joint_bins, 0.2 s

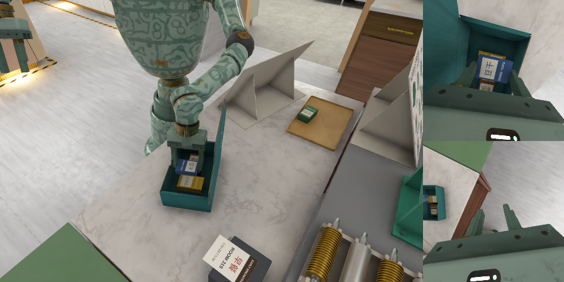R joints 104 52 -80 99 112 -102 69, 583 -272 372, 41 6 -91, 15 -99 0, 42. L joints 78 23 -78 57 88 -83 55, 658 201 109, 24 -1 -97, -7 -100 -1, 69. Torso joints 295. Base. Camera 1132 322 702, -70 -7 -71, -10 99 0

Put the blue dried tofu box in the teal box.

128 128 128 128 128 128 128 98 120 122 128 115 120 141 118 159 128 128 128 128
